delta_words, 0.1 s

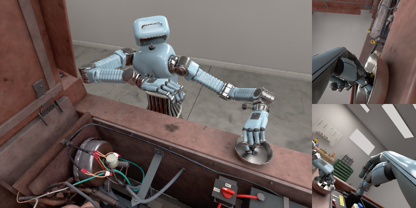R 46 525 584, 49 79 -37, 63 -61 -48, 35, tips 16 64 127, 25 115 127, 7 115 127, -11 116 123, -27 119 106. L 362 699 446, 19 83 -52, 71 25 66, 14, tips 17 -62 127, 16 -116 127, 7 -69 80, -10 -64 70, -21 -61 61. Camera 1633, -5 68 73, 100 8 0

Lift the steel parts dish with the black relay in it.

R right 0 open 1t500499500i500500500m500500500r500500500l500500500 L right 2 up 24 away 2 tipleft 1 close 1t499500501i500499500m500500502r500500501l501500502
